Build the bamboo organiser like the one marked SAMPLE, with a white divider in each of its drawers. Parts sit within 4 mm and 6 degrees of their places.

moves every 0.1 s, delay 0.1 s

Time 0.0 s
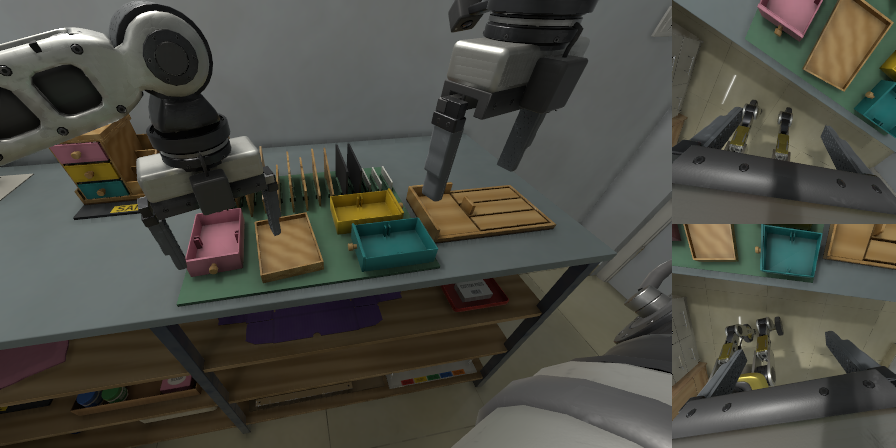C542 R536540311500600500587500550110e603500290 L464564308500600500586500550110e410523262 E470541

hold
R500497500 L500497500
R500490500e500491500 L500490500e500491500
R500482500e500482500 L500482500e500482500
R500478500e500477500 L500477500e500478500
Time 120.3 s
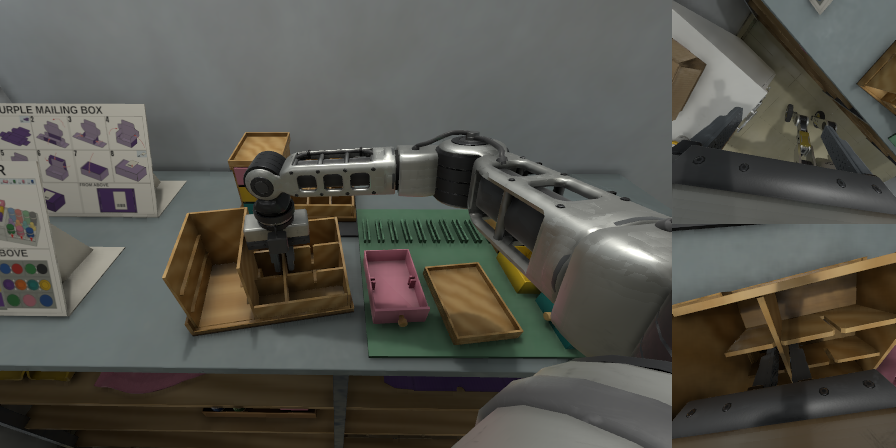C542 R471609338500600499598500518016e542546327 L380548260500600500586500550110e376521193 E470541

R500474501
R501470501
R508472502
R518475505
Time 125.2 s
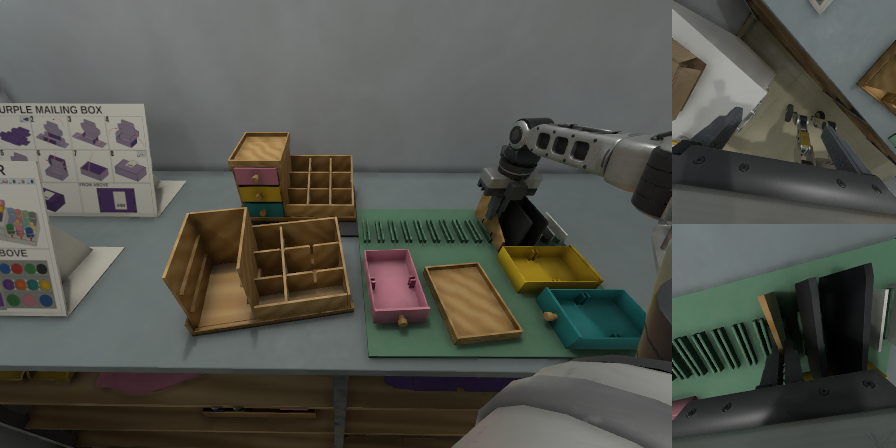C542 R596610380501600501600499500004e595539309 L380548260500600500586500550110e376521193 E470541

R500470500
R500475500
R500483500
R500491500
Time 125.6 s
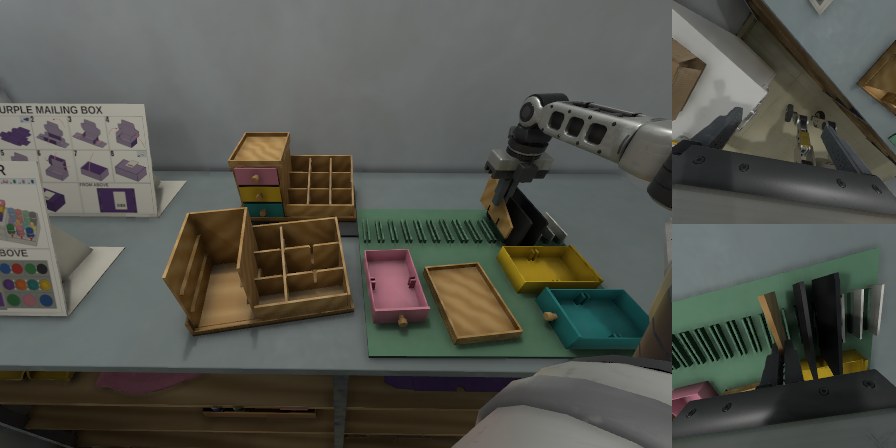C542 R596598380501600501600499501004e597535308 L380548260500600500586500550110e376521194 E470541

hold
hold
R500500500
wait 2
R490495498
R479489495
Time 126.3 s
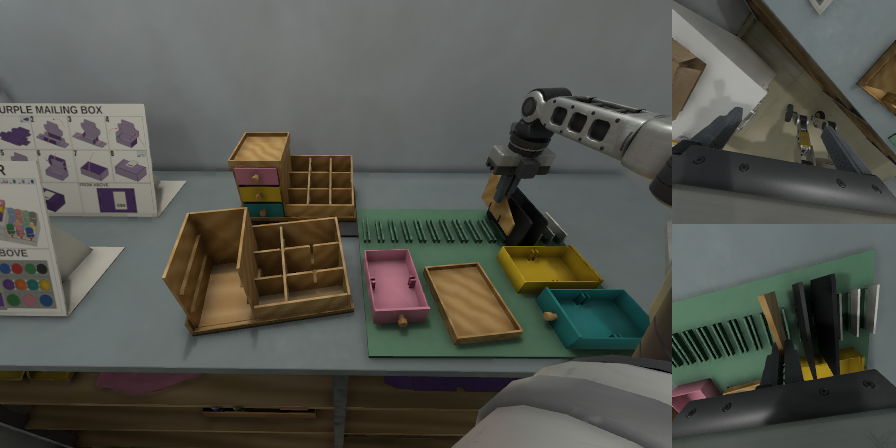C542 R595597379501600500600499500004e598535307 L380548260500600500586500550110e376521193 E470541

R468483492500499500500e505493496
R458480489499498500500e504492496
R451478485499497501500
R448477481499497501500
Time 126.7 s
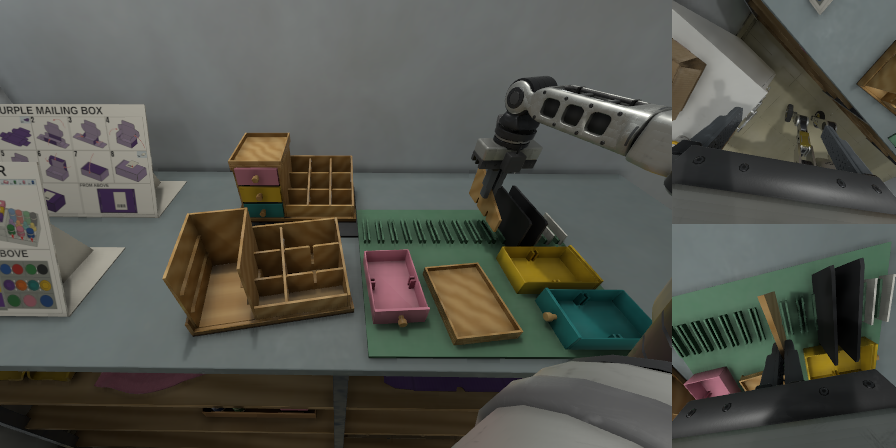C542 R582591376501600501600499502004e599533306 L380548260500600500586500550110e375521193 E470541

R448476479500496500500
R448477477500496500500
R447479476499495501500
R447481475499495501500
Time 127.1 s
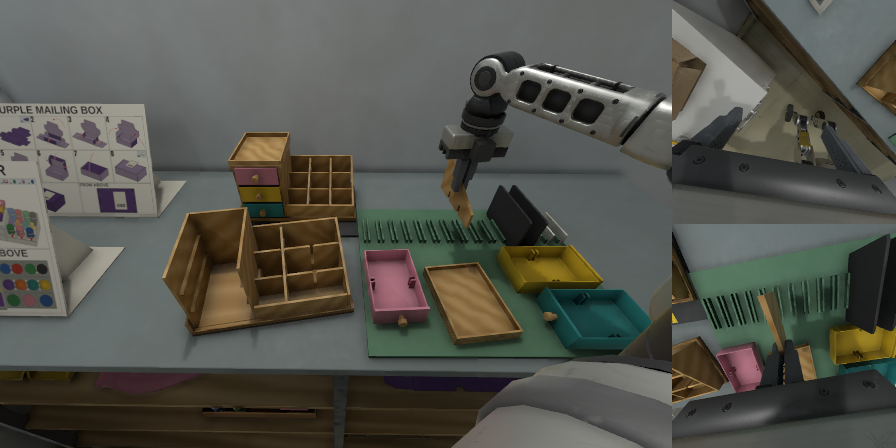C542 R557579366501600501600499508004e598531308 L380548260500600500586500550110e376521194 E470541

R447482473499495501500
R447483472500495500500e483495515 Le500500501
R447485472500496500500e479494517
R447488472e476496518
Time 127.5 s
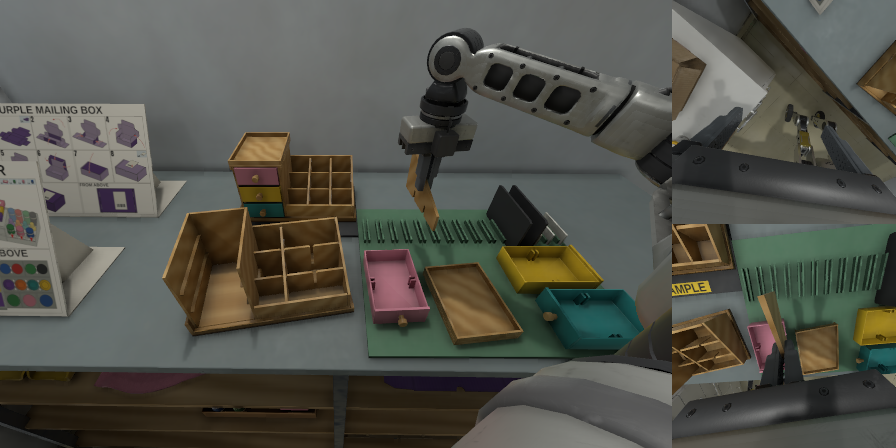C542 R533571353501600501599499516004e590530314 L380548260500600500586500550110e375521194 E470541

R448495472e472498519
R448503472e468500519
R448512474e467503518
R450518479e464506517
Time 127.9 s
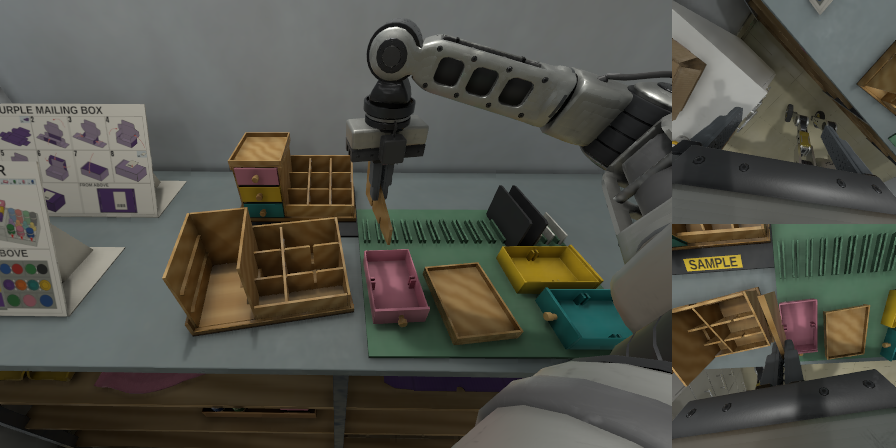C542 R510570341501600500599499517004e576530322 L380548260500600500586500550110e376521194 E470541

R456522486e466509513
R462524492500500501500e469509510
R471525499
R479524505
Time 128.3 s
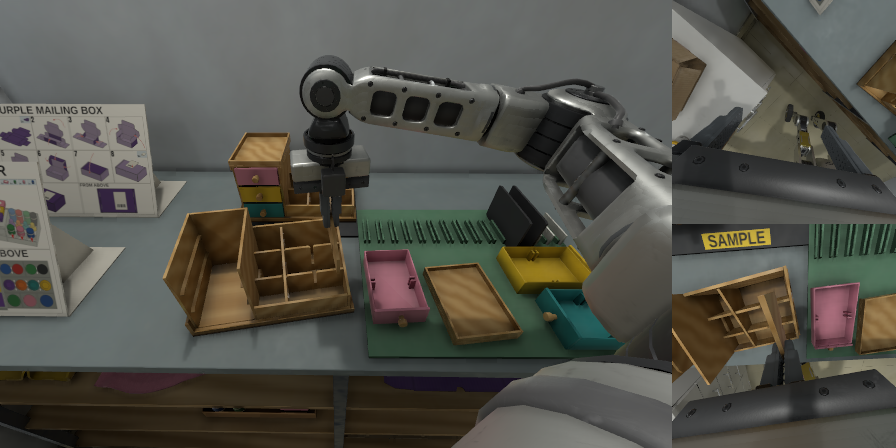C542 R494579335501600500599499517004e564533326 L380548260500600500586500550110e376521193 E470541

R486519508
R491514507
R495508504
hold
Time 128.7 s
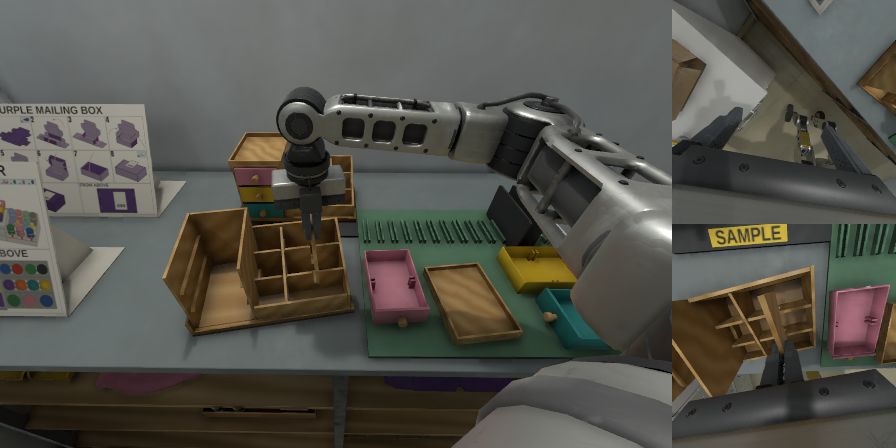C542 R486588338500600500599500517004e557537328 L380548260500600500586500550110e376521193 E470541

hold
hold
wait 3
R500504501
R500509503
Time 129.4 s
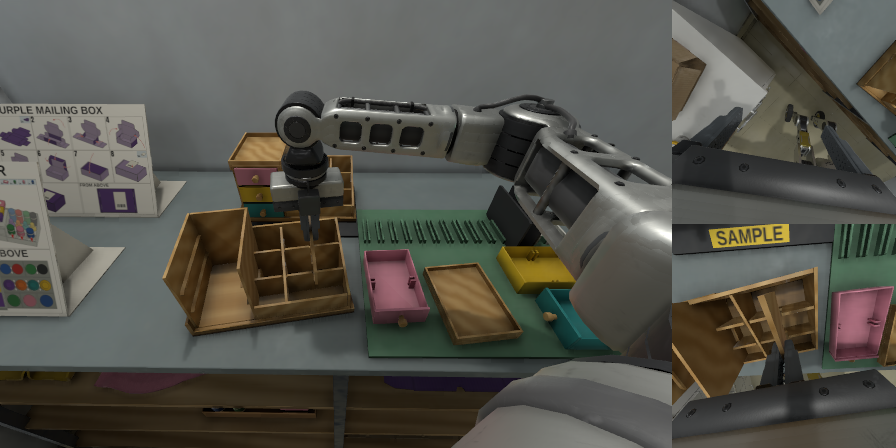C542 R486589338500600500599500517004e557537328 L380548260500600500586500550110e376521194 E470541

R500512503
R500512503
R500511502
R500510501
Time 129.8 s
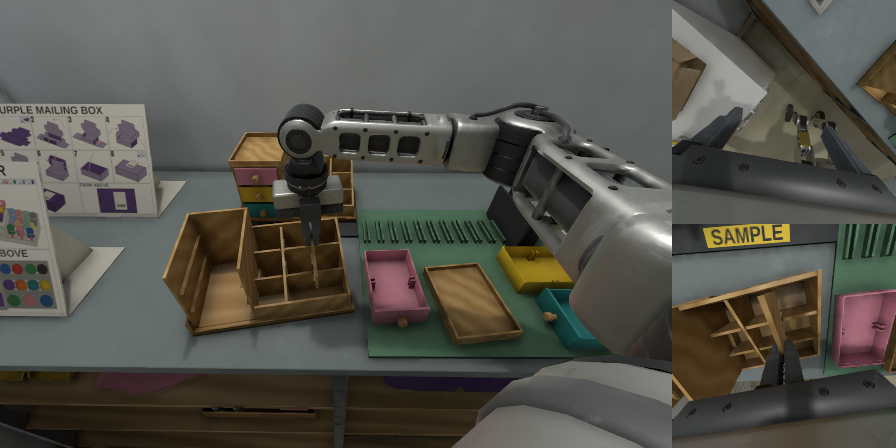C542 R486594339500600500599500517004e557539328 L380548260500600500586500550110e376521193 E470541

R500510501
R500511501
R499510501
R499508502
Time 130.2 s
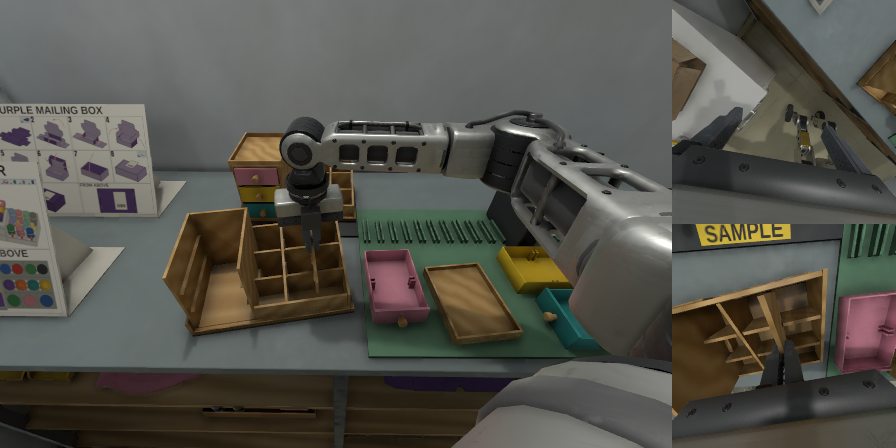C542 R486598340500600500599500517004e557541327 L380548260500600500586500550110e376521193 E470541

R500509502
R500510501
R500509500
R500509499
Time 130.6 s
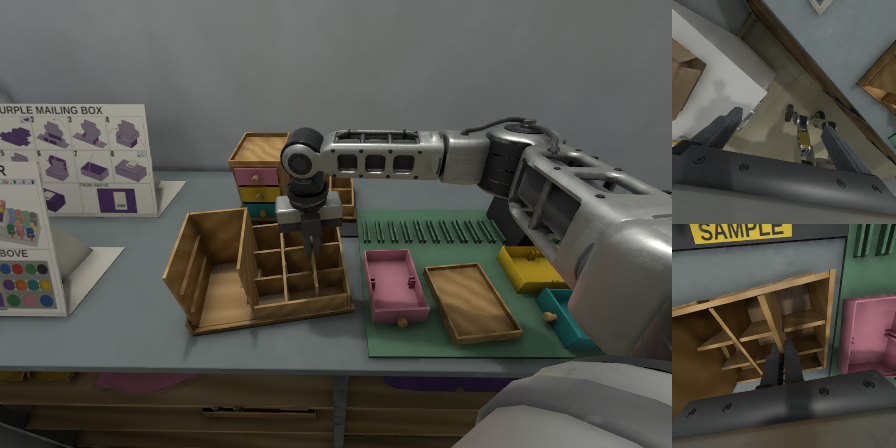C542 R486603340500600500599500517004e557543327 L380548260500600500586500550110e376521193 E470541

R500511499
R500513500
R500514500e499502500
R500513500
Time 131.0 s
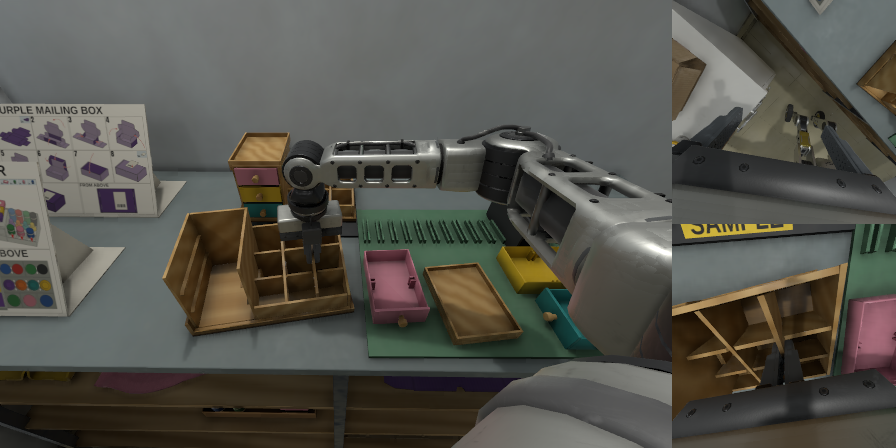C542 R486608340500600500599500517004e556545327 L380548260500600500586500550110e376521193 E470541

R500507500
hold
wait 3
R500501500500500500512
hold
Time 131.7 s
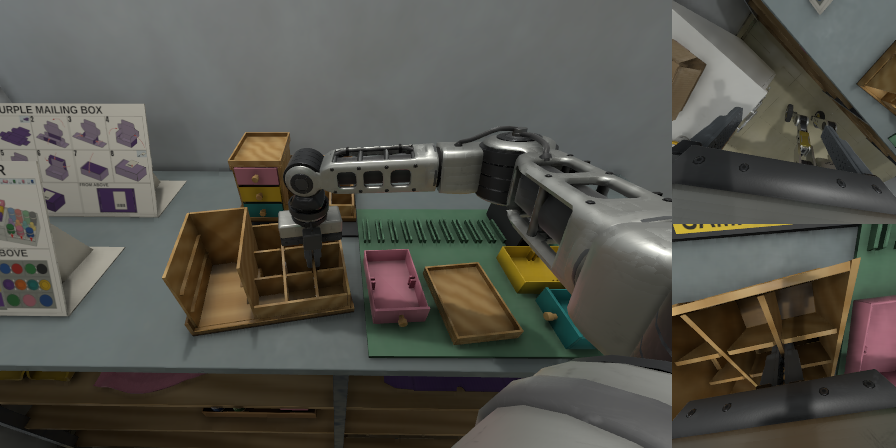C542 R486610340500600500599500517004e556545327 L380548260500600500586500550110e376521194 E470541

hold
hold
R500495500
R500487500
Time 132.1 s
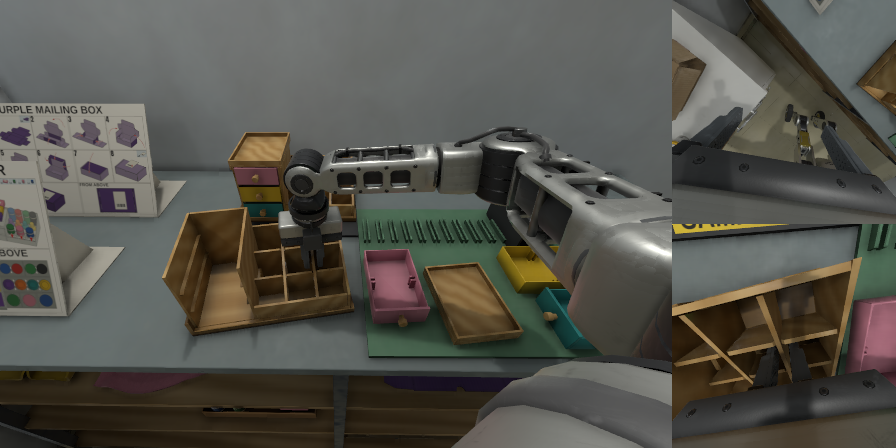C542 R486610340500600500599500517016e556545327 L380548260500600500586500550110e376521194 E470541

R500479500
R500473500
R500470500
R500471500
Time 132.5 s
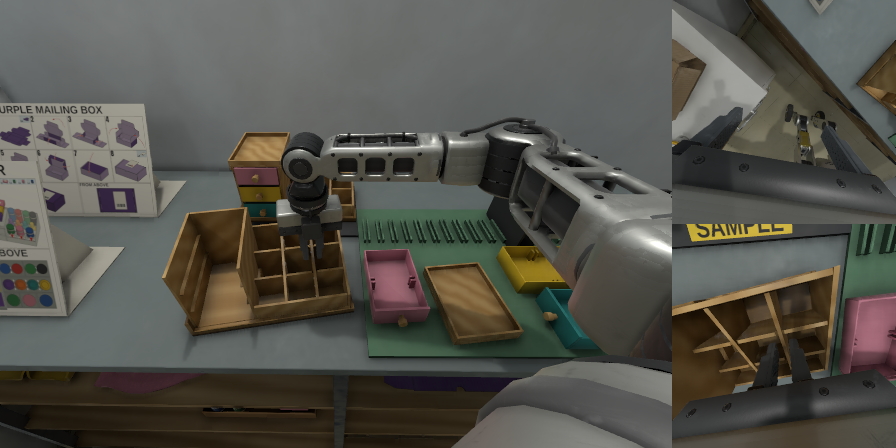C542 R486602340500600500599500517016e557542327 L380548260500600500586500550110e376521194 E470541

R500475500
R501482500
R501490500
R500496500
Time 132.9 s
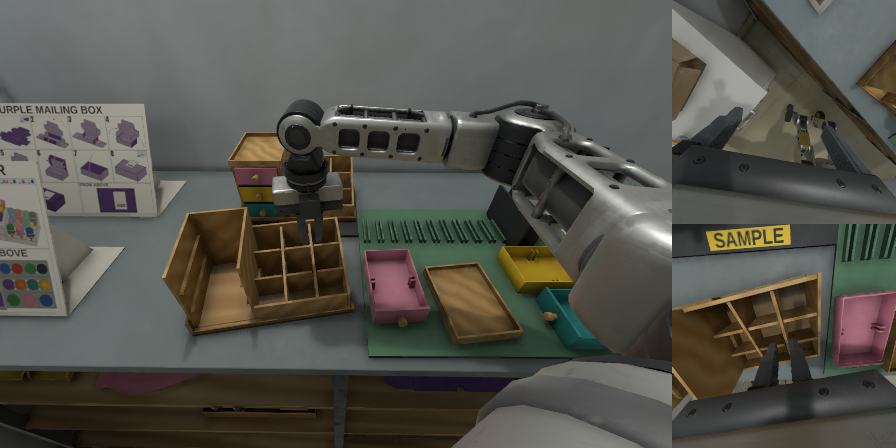C542 R486591340500600500599500517016e557538328 L380548260500600500586500550110e376521194 E470541

hold
hold
hold
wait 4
B499500496
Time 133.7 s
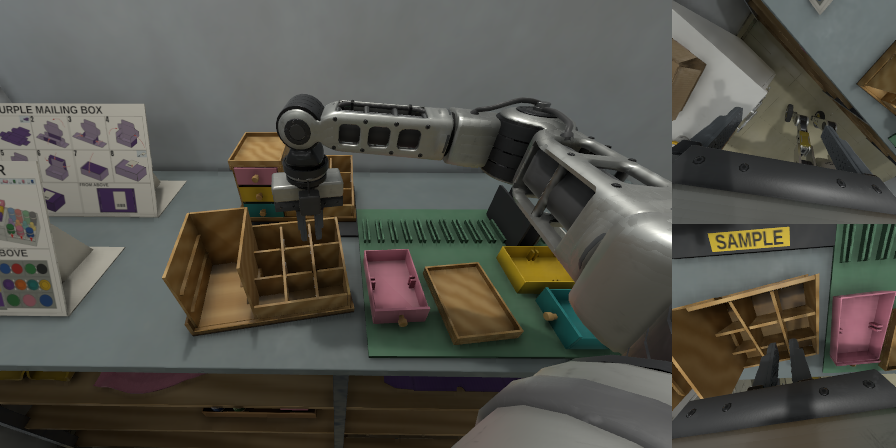C542 R486590340500600500599500517016e557537328 L380548260500600500586500550110e376521194 E470541

B497500482
B495500464
R502500501 L501499501 B493500449
B492501442
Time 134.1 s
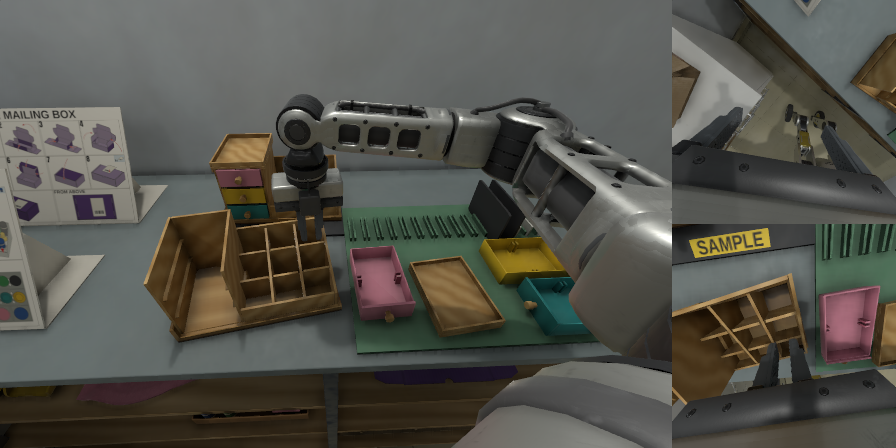C542 R486590340500600500599500517016e557537328 L380548260500600500586500550110e376521194 E470541

R501500500 L501500501 B492501442
B493500449
B495500463
R499500500 L500500499 B497500481
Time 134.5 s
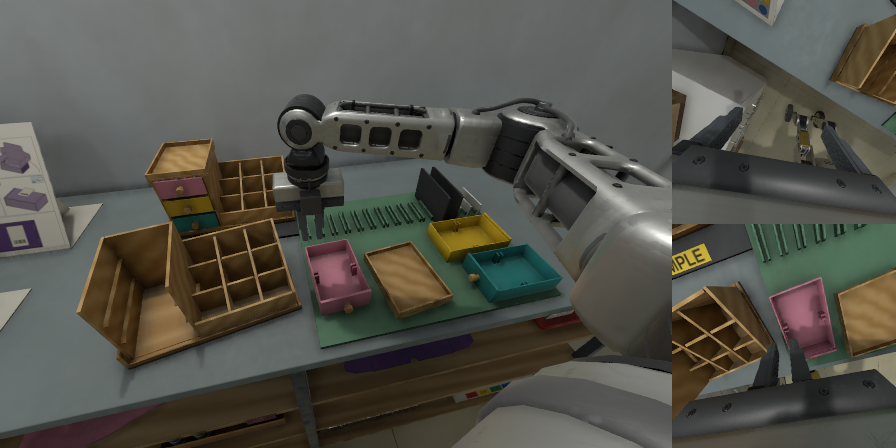C542 R486590340500600500599500517016e557538328 L380548260500600500586500550110e375521194 E470541

B493500496
R498500499 L498500498 B481500501
B465500500
B454500499
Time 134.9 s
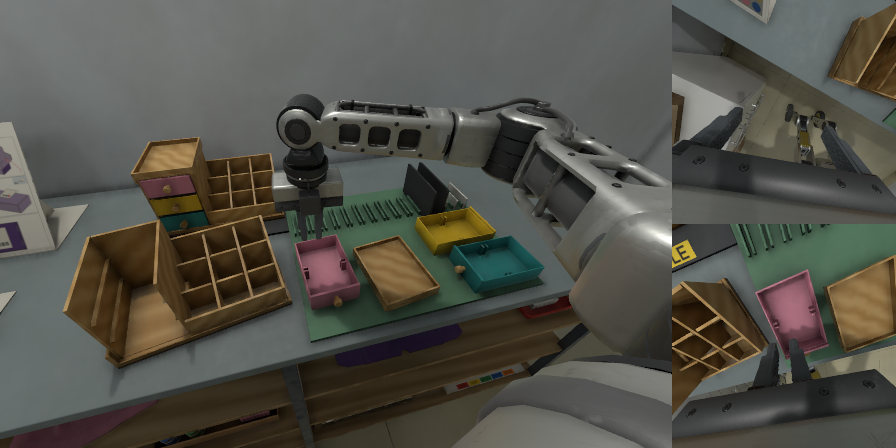C542 R486590340500600500599500517016e557537327 L380548260500600500586500550110e376521193 E470541

B453500499
B461500499
B476500499
hold
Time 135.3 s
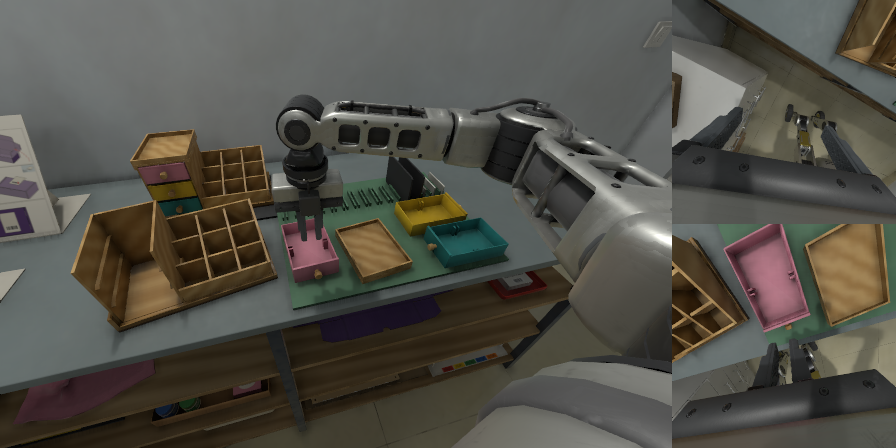C542 R486590340500600500599500517016e557538328 L380547260500600500586500550110e375521194 E470541

hold
hold
hold
hold
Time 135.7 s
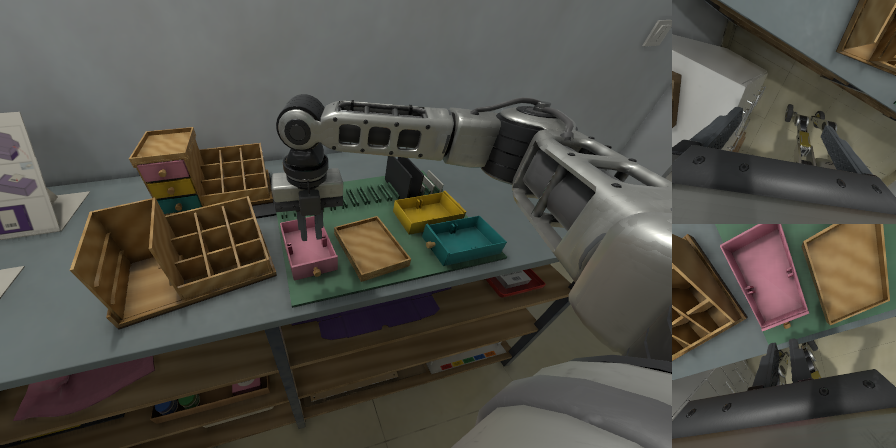C542 R486590340500600500599500517016e557538328 L380548260500600500586500550110e376521194 E470541

hold
hold
R510501508504499501500
R521501518510499502500
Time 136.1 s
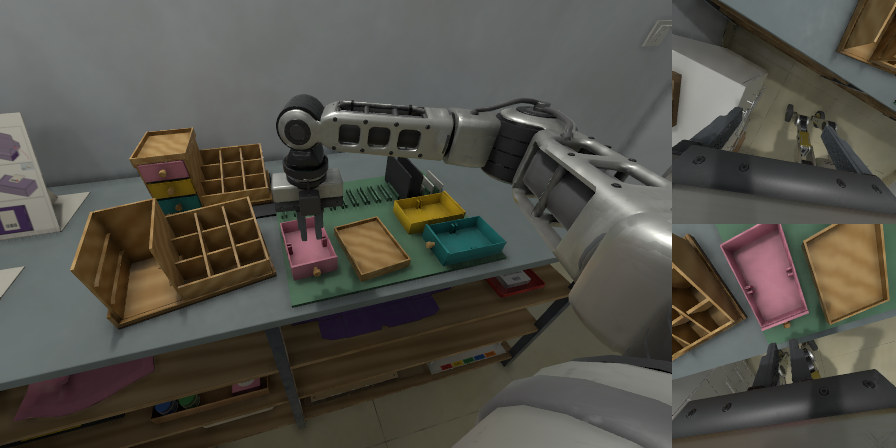C542 R486590340500600501599500517016e557538328 L380548260500600500586500550110e376521193 E470541

R532502529517498503500
R539502538523497504503
R543501543528496505500
R546500545530496506504
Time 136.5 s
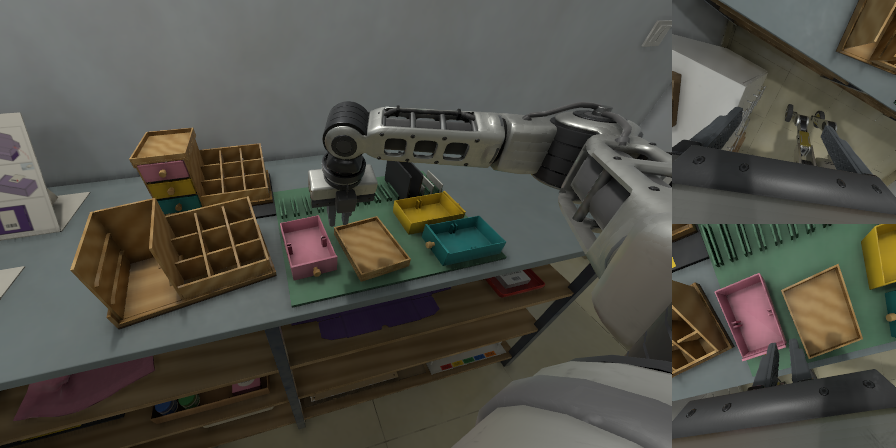C542 R501591355494595529598500521019e572537324 L380548260500600500586500550110e376521194 E470541

R547500545528496507500
R547501543525497506500
R548503540515498503500
R549506538506499501500
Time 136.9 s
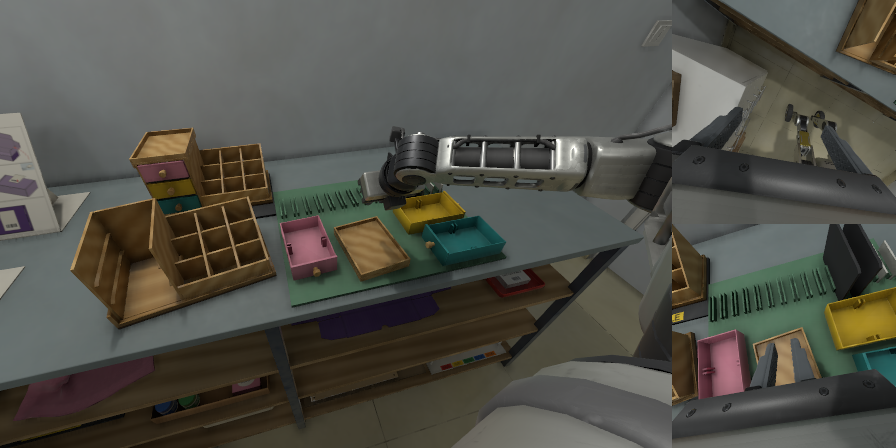C542 R522592374483576562597500526020e593538311 L380548260500600500586500550110e375521194 E470541

R547509540
R544513540
R537515538e497499504
R529516535
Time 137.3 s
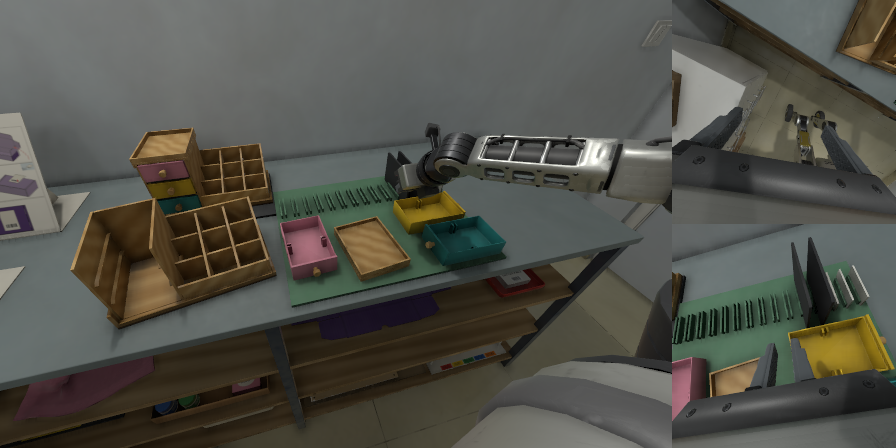C542 R542596391482575564596500527020e599537305 L380548260500600500586500550110e376521193 E470541

R518513527
R511512517
R504506508
hold
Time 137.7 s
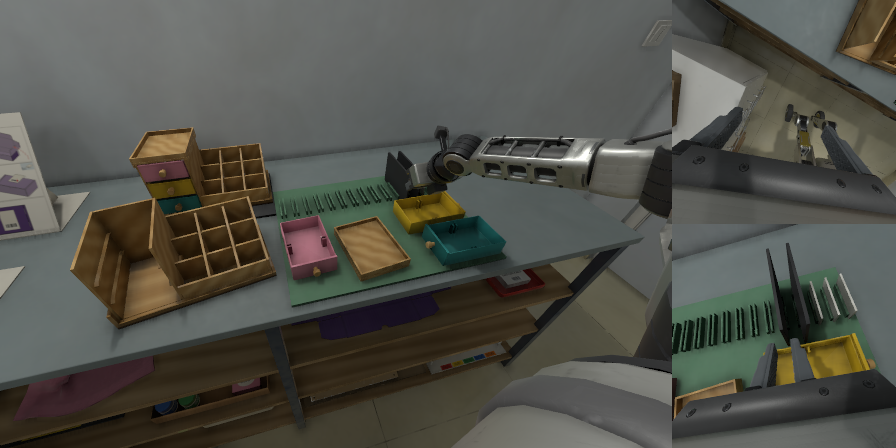C542 R549602402482574564596500527020e596538309 L380548260500600500586500550110e376521193 E470541

hold
hold
hold
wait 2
R499505507
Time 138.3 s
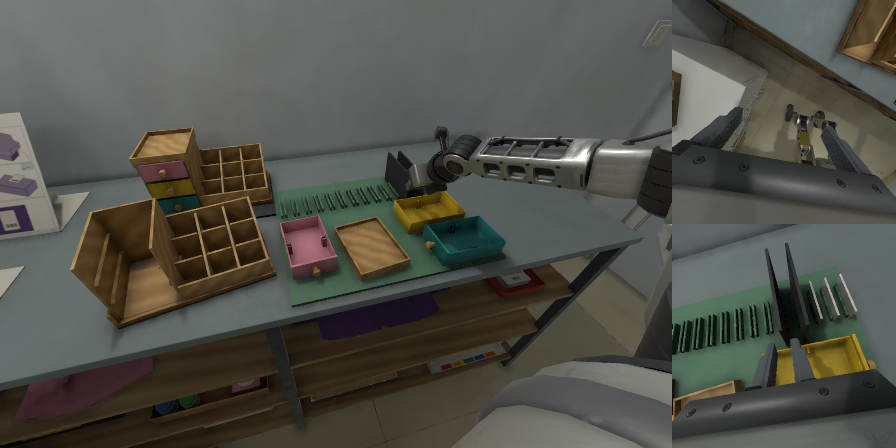C542 R549602402483574564596500526020e596538309 L380548260500600500586500550110e376521194 E470541

R497510514
R496515517
R496517517
R496516514
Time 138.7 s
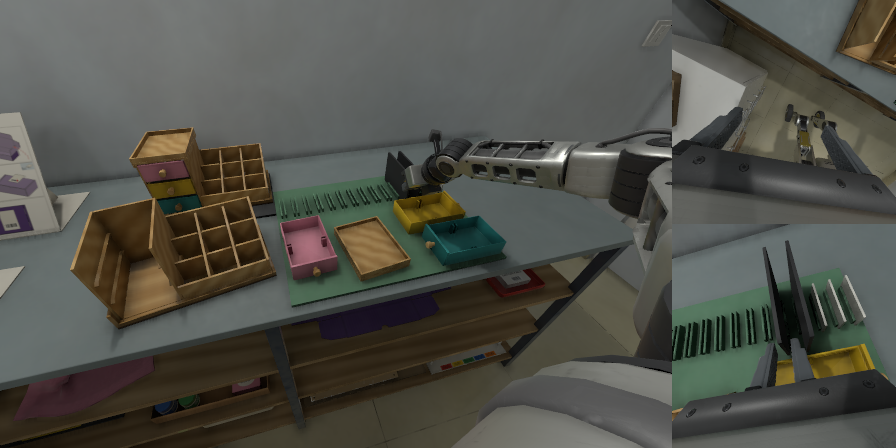C542 R548608409482575564596500527020e589541314 L380548260500600500586500550110e376521194 E470541

R497513511
R499507507
hold
hold
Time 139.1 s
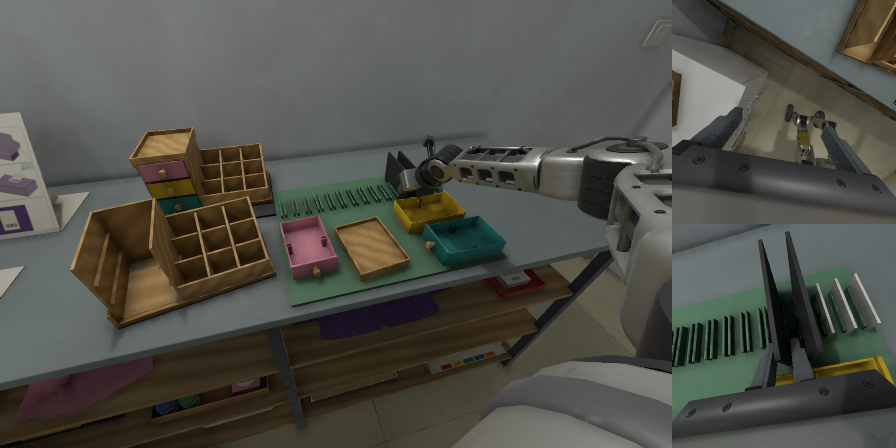C542 R547611412483574564596500526020e585543316 L380548260500600500586500550110e376521194 E470541

R500500499500500500480
R500500500
hold
hold
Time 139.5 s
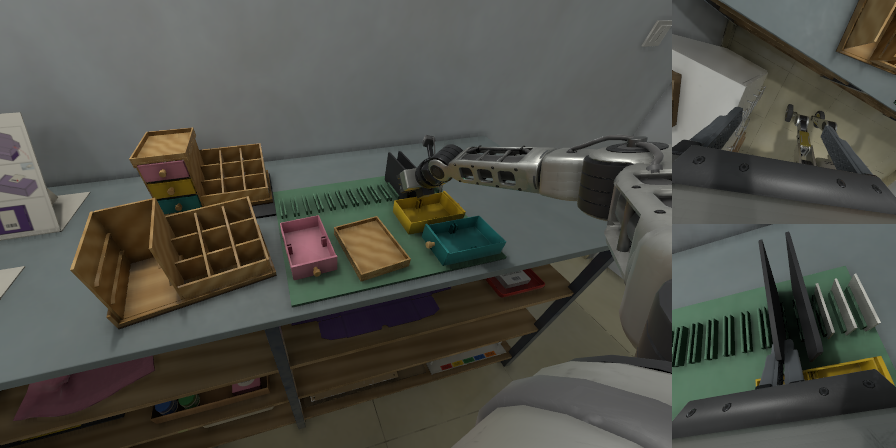C542 R547611412483574564596500527004e585543316 L380548260500600500586500550110e376521194 E470541

R500499500
R500492500
R500483500
R500474500
R500470500
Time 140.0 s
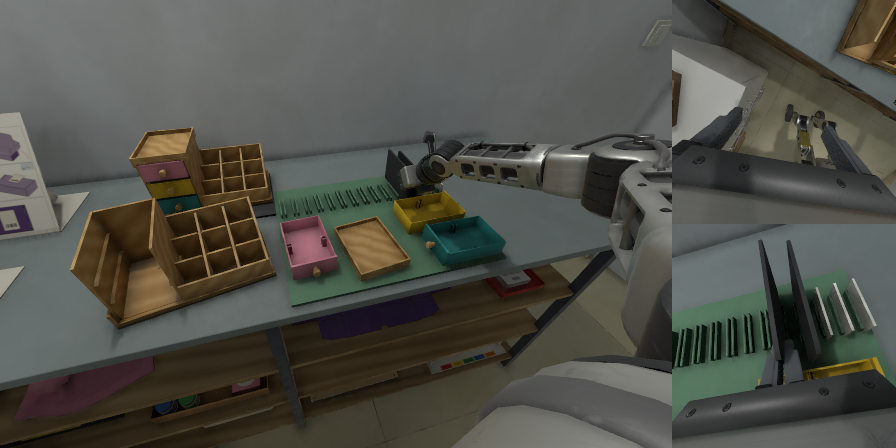C542 R547608412483574564596500527004e586542316 L380548260500600500586500550110e376521193 E470541

R500474500
R500482500
R500491500
hold
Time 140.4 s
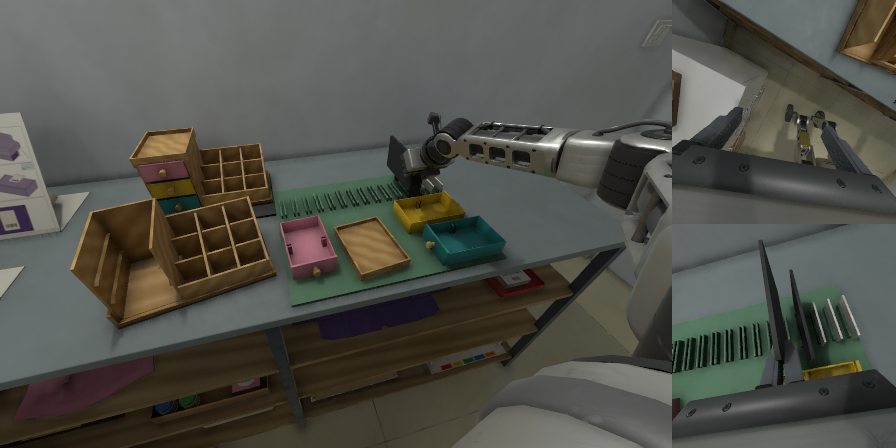C542 R547597412483575564596500526004e589539314 L380548260500600500586500550110e376521194 E470541

hold
hold
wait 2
R494500490
R486499478500500501500
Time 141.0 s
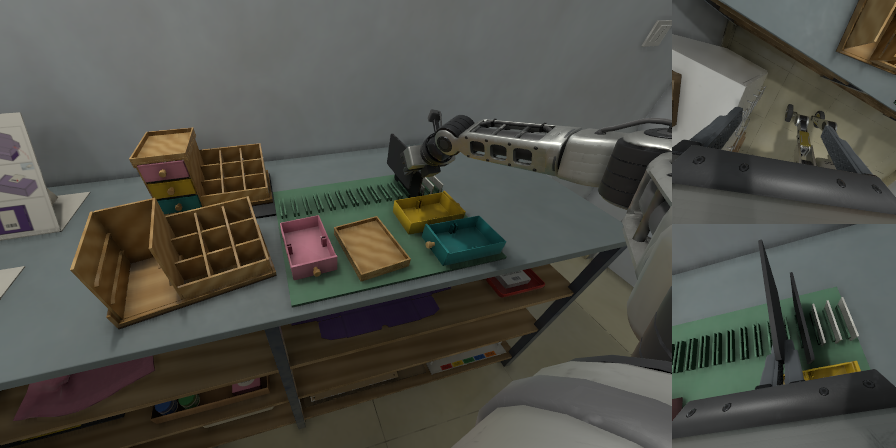C542 R547596411483574564596500526004e590538314 L380548260500600500586500550110e376521193 E470541

R477499466500500504500
R469501457498499508500
R461503451495498516500e515495487
R455503450493497525500e514495487
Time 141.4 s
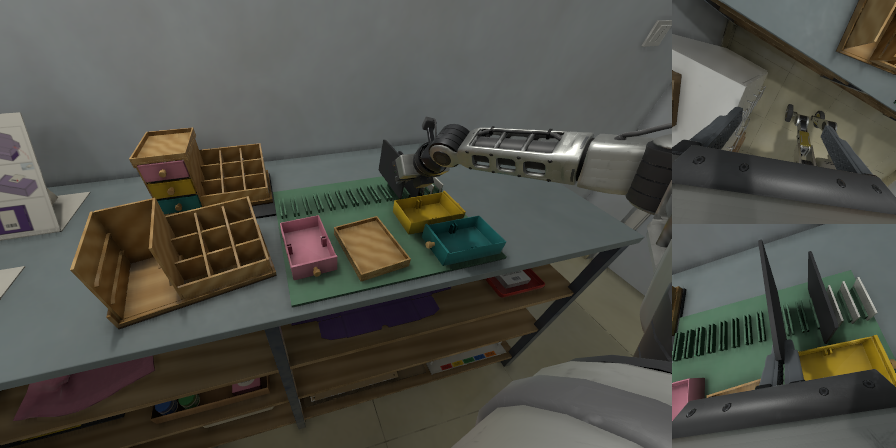C542 R537596398478574564596506527004e595538310 L380548260500600500586500550110e376521194 E470541

R454504451491496530500
R455504452489496532500
R456503455489496533500
R459501458489496532500
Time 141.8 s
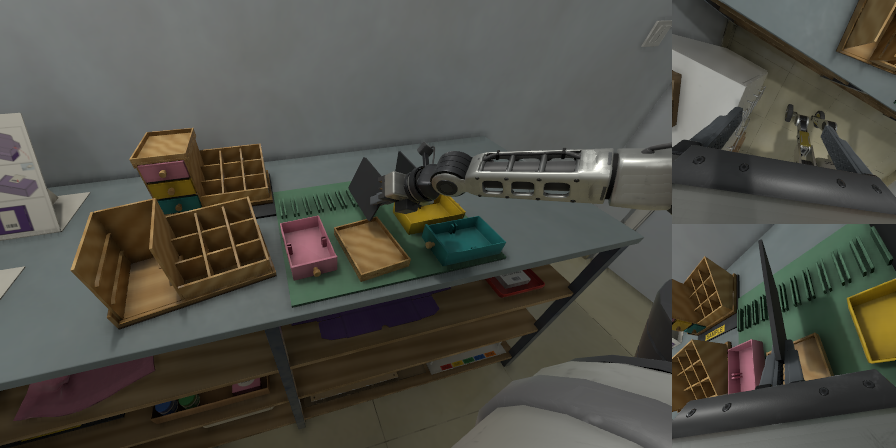C542 R516598374441563551580553527004e601537304 L380548260500600500586500550110e376521193 E470541

R466501464490497527500e499502501 Le501500500
R473500470492498522500
R474499472493498521500
R469499464491496524500
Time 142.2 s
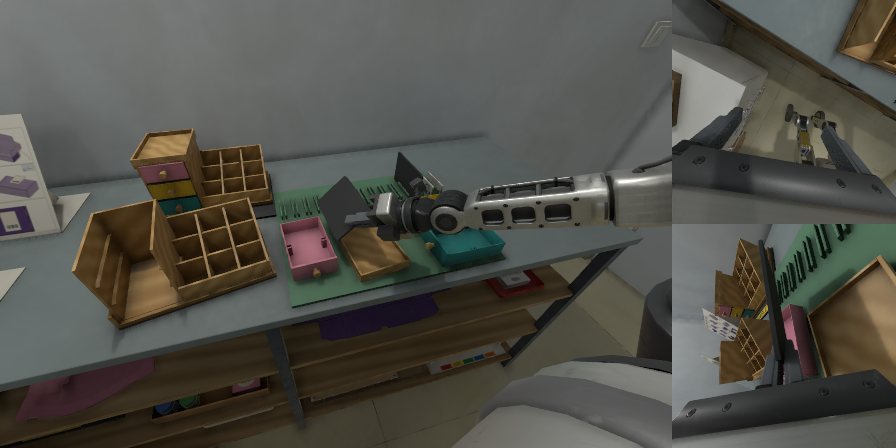C542 R502599359419542541553583520004e600540305 L380549260500600500586500550110e375522193 E470541

R463498455489496528500e486517511
R461498450488497528500e482522513
R460497448489497526500e478527513
R461498448493498519500e476529511
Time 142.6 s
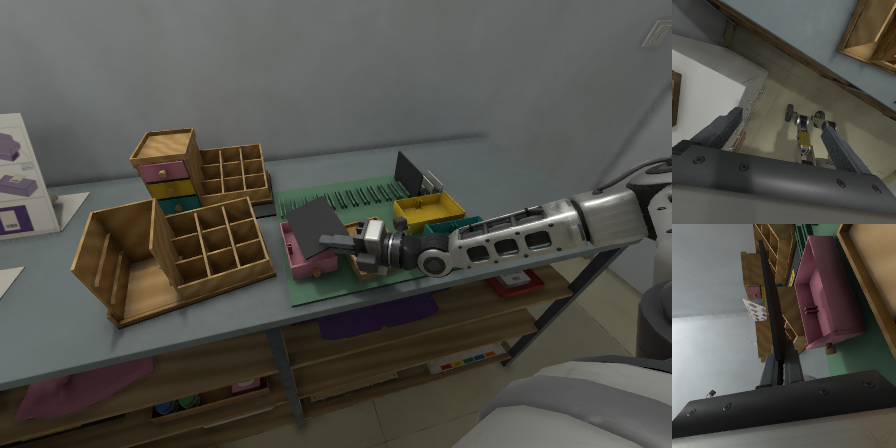C542 R486597339406512531515599505004e592548310 L380548260500600500586500550110e375521194 E470541

R461499448496499511500e475530508
R461500448e474530506
R461501449e470531505
R460501450e464533503
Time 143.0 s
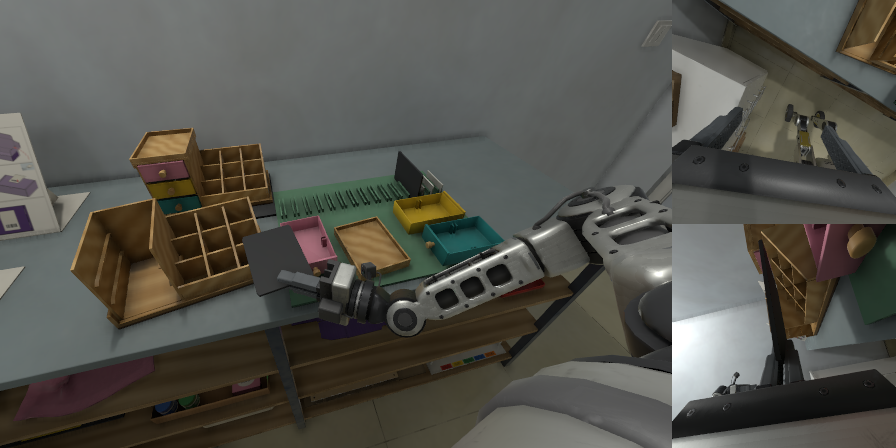C542 R469597316405500530500600500004e580562313 L380548260500600500586500550110e375522194 E470541

R458502451e458535500
R456503452e452536496
R454505455e448535491
R452506459e446531486
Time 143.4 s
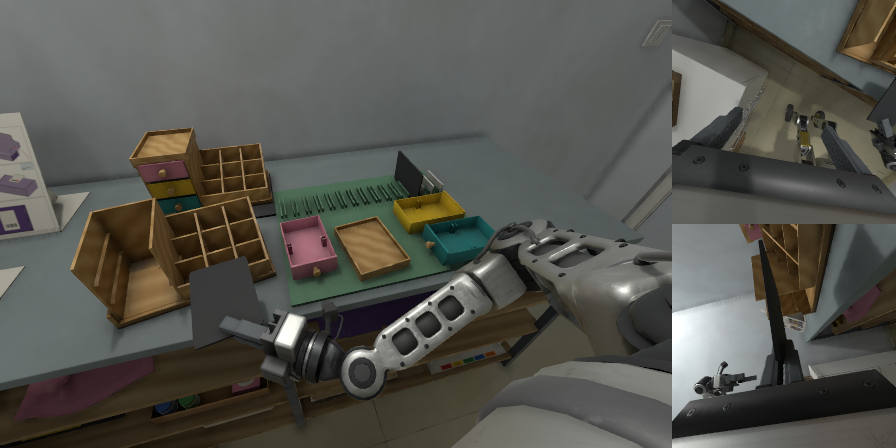C542 R450599294405501530500600500004e559578311 L380547260500600500586500550110e375521194 E470541

R452507463e446526482
R457507472e454519483
R465507481e464512485
R474508494e476506491
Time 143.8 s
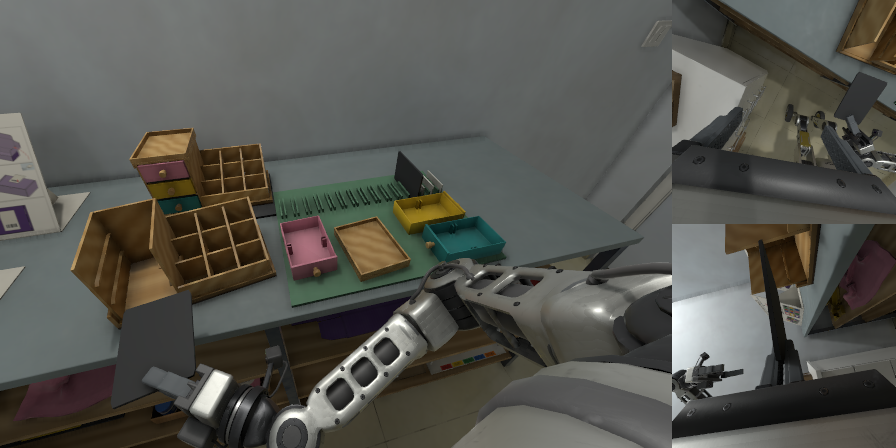C542 R430602280405501530501600500004e539587303 L380548260500600500586500550110e376521194 E470541

R482509504e486502496
R488510511e493499500
R492509513e496498502
R496506509e498498502
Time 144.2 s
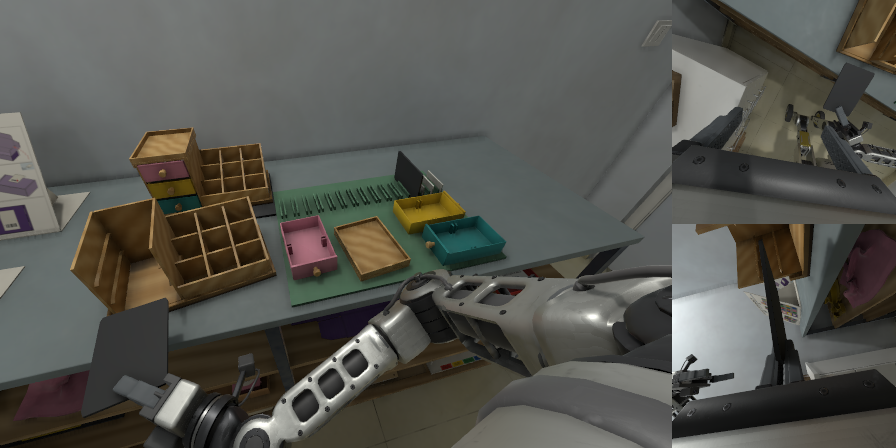C542 R423606282404501530501600500004e534587302 L380548260500600500586500550110e375522194 E470541

hold
hold
hold
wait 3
R497500507
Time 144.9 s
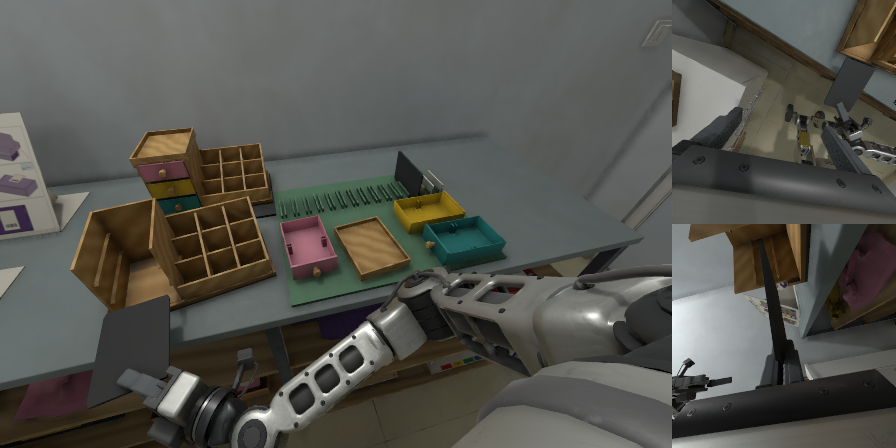C542 R422607283404501530501600500004e534587302 L380548260500600500586500550110e375521194 E470541

R494500514500500501500
R493500516
R494500515
R494499515
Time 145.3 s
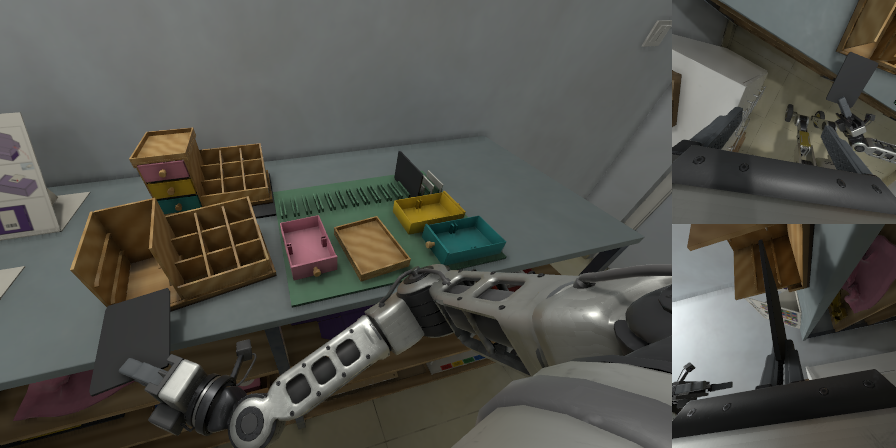C542 R420607288404500530500600500004e533585304 L380548260500600500586500550110e375521194 E470541

R493499516
R491500521
R488500526e492491507
R487501528e491490507
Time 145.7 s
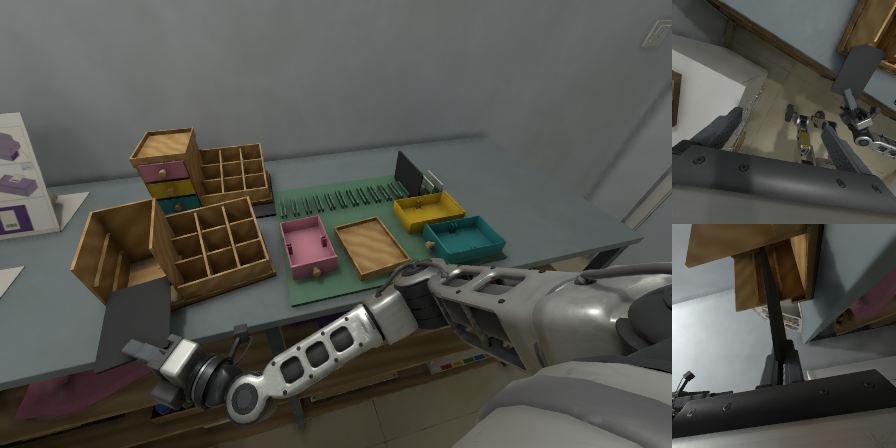C542 R417607295404500530500600500004e532584305 L380548260500600500586500550110e375521194 E470541

R487501527e491492505
R488500528e491493504
R488500529e490492504
R487500529
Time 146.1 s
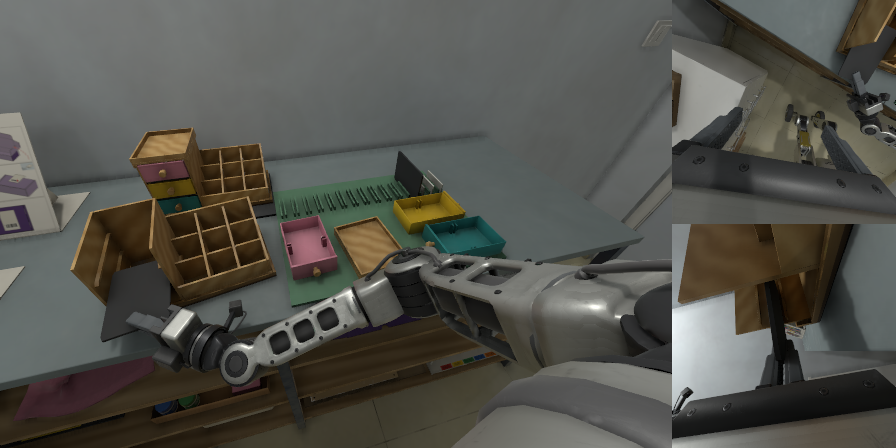C542 R410607309404500529500600500004e527579308 L380548260500600500586500550110e375521194 E470541

R488500527
R491501520
R494501513
R496501511
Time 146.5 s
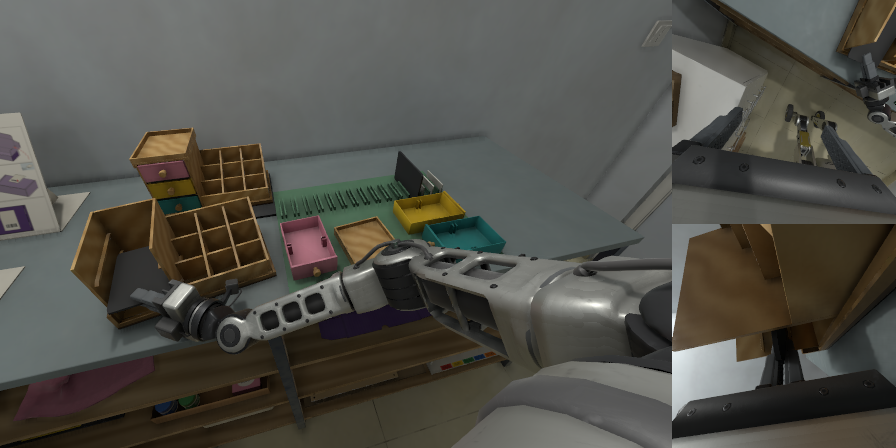C542 R405608319404500529500600500004e523577308 L380548260500600500586500550110e375522194 E470541

R496501510
R497501506
hold
hold
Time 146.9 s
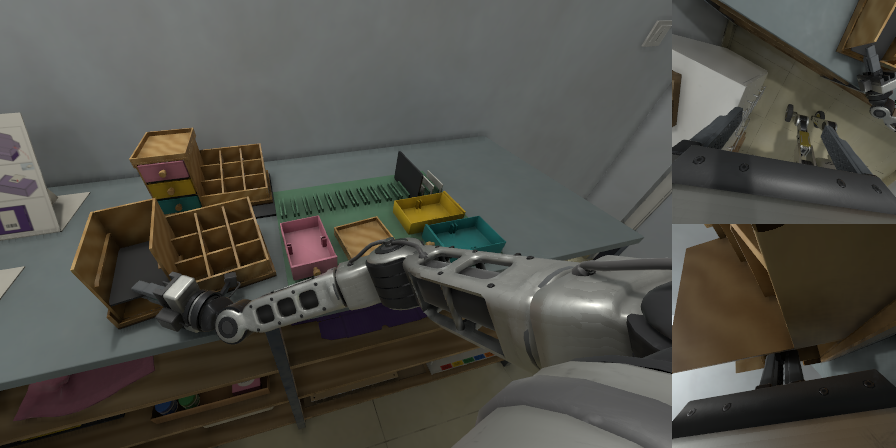C542 R404608323404500530500600500004e521576308 L380548260500600500586500550110e375522194 E470541

hold
hold
R500500500500500500511
hold
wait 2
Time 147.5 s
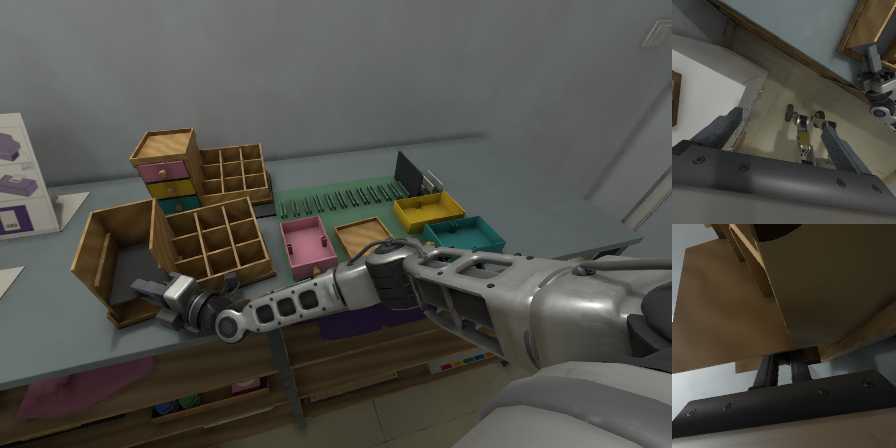C542 R404608323404500530500600500015e521576308 L380548260500600500586500550110e375522194 E470541

R506500498
R515500495
R524500493e524501508
R530499492e528499509
